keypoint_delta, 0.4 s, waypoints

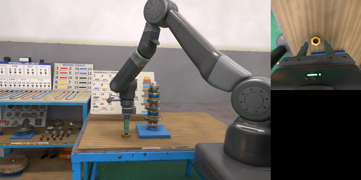R -34 349 944, 0 100 0, -10 0 100, 55. Base. Camera 403, 1 16 99, 100 -3 0

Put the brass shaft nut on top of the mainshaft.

R499528499502500502500499502
